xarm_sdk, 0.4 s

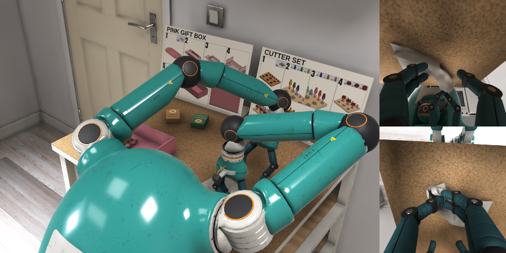R 310 -60 73, 0 0 -100, -6 100 0, 0, tips 0 -6 143, 12 6 145, -12 7 145. L 456 -49 71, -49 1 -87, -2 -100 0, 56, tips 0 37 145, 12 -37 147, -12 -37 147. Base. Camera -496 -550 897, 67 53 -53, 62 -78 0
right.set_servo_cartesian([309.6, -59.6, 72.6, -180.0, -0.1, -176.5])
right.set_gripper_position(0)
right.move_thumb(0.0, -6.1, 143.1)
right.move_index(11.5, 5.7, 145.0)
right.move_middle(-11.5, 6.7, 145.3)
left.set_servo_cartesian([456.0, -48.9, 71.0, -179.9, 29.3, -1.0])
left.set_gripper_position(378)
left.move_thumb(0.0, 36.7, 145.5)
left.move_index(11.5, -36.5, 146.8)
left.move_middle(-11.5, -36.5, 146.6)
base.move(0.0, 0.0, 0.0)

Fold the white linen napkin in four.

right.set_servo_cartesian([319.0, -70.7, 55.8, -179.9, 0.0, -176.5])
right.move_thumb(0.0, 4.2, 138.0)
right.move_index(11.5, -3.9, 140.7)
right.move_middle(-11.5, -2.8, 141.1)
left.set_servo_cartesian([458.8, -37.5, 77.3, -180.0, 25.5, -2.5])
left.set_gripper_position(357)
left.move_thumb(0.0, 34.4, 145.5)
left.move_index(11.5, -35.5, 146.8)
left.move_middle(-11.5, -35.5, 146.6)
